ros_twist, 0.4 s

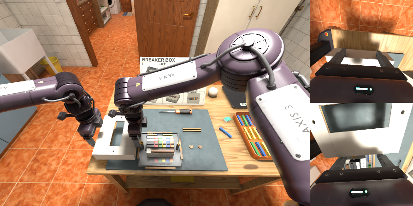R 429 81 114, 0 -3 -100, 100 0 0, 95. L 428 271 113, 0 2 -100, 100 0 0, 95. Base. Camera 135 4 650, 67 1 -74, 1 -100 0

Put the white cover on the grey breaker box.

right_twist: {linear: {x: -0.023, y: -0.028, z: 0.114}, angular: {x: 0.00, y: 0.00, z: -0.24}}
right_gripper: {position: 0.095}
left_twist: {linear: {x: 0.015, y: -0.031, z: 0.114}, angular: {x: -0.01, y: 0.01, z: -0.23}}
left_gripper: {position: 0.095}
cmd_vel: {linear: {x: 0.000, y: 0.000}, angular: {z: 0.000}}
